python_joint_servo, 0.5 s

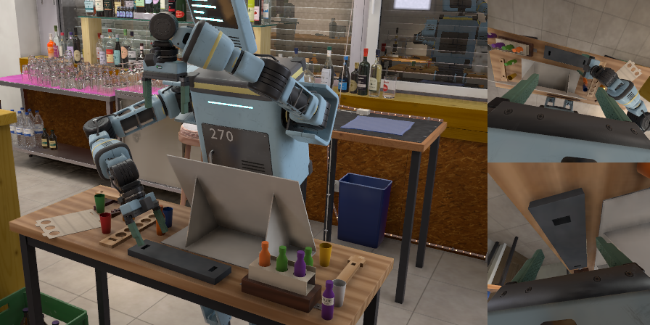R joints 82 37 -86 99 85 -57 148, 460 -71 68, 1 49 -87, -100 2 0, 100. L joints 130 4 -77 56 -76 115 -122, 499 26 486, 0 0 -100, 0 -100 0, 110. Torso joints 485. Base. Camera 1634 921 791, -83 -47 -31, -50 86 1
right.servo_j([1.432, 0.648, -1.504, 1.724, 1.490, -0.995, 2.588])
right.gripper.move(0.100)
left.servo_j([2.275, 0.064, -1.344, 0.977, -1.319, 2.011, -2.121])
left.gripper.move(0.110)
torso.move(0.485)
base.move(0.000, 0.000, 0.000)

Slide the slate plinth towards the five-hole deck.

right.servo_j([1.409, 0.617, -1.505, 1.688, 1.478, -0.972, 2.577])
left.servo_j([2.273, 0.064, -1.345, 0.977, -1.319, 2.010, -2.121])
